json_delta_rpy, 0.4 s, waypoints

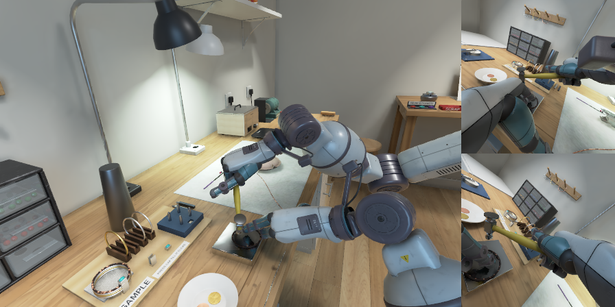R 862 53 76, 31 -2 -95, 82 50 26, 0, tips 83 119 97, 33 54 71, 7 54 66. L 735 82 38, 53 -58 -62, -74 -67 0, 85, tips 22 13 152, 22 -129 153, 8 -55 92. Base. Camera 601 559 426, 42 -82 -38, -90 -44 -6

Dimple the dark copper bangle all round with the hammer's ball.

{"right": {"position": {"x": 5.4, "y": 9.8, "z": 16.1}, "rotation": {"roll": 0.6, "pitch": 0.5, "yaw": 0.5}, "thumb": {"thumb_x": 1.3, "thumb_y": -1.2, "thumb_z": 0.6}, "index": {"index_x": 0.4, "index_y": 1.7, "index_z": -1.3}, "middle": {"middle_x": -0.3, "middle_y": 2.2, "middle_z": 0.2}}, "left": {"position": {"x": 2.2, "y": 10.4, "z": -3.0}, "thumb": {"thumb_x": -0.1, "thumb_y": 0.1, "thumb_z": -0.1}, "index": {"index_x": -0.3, "index_y": 0.7, "index_z": 0.5}, "middle": {"middle_x": 0.0, "middle_y": -0.1, "middle_z": -0.4}}, "base": {"forward": 0.0, "left": -0.2, "turn_left": 0.0}}
